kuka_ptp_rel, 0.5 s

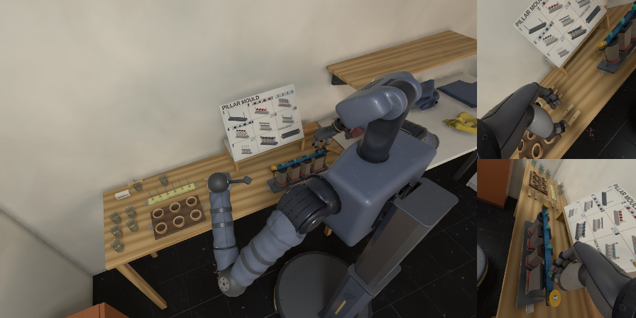R joints -4 56 -5 126 66 -66 -17, 401 -258 165, 1 0 -100, 67 75 0, 0, tips 15 41 124, 21 53 124, 5 51 123, -10 40 66, -21 39 59. L joints 4 42 3 130 54 -86 -1, 430 268 217, 0 0 -100, -87 50 0, 31, tips 16 -24 124, 24 -70 125, 7 -70 125, -10 -40 66, -22 -39 59. Torso joints 792. Base. Camera -176 536 1097, 60 -34 -72, -56 -83 -8

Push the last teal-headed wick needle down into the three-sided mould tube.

R: PTP_REL {A1 0.16, A2 -0.73, A3 -1.10, A4 -1.27, A5 -0.67, A6 0.70, A7 -0.90}
R: SET_thumb({thumb_x -0.2, thumb_y 1.2, thumb_z 0.4})
R: SET_index({index_x -0.6, index_y -4.8, index_z -0.9})
R: SET_middle({middle_x -1.3, middle_y 3.6, middle_z 2.7})
L: PTP_REL {A1 0.59, A2 -0.12, A3 -0.58, A4 -0.47, A5 -0.19, A6 -0.08, A7 0.02}
L: GRIP(30.6)
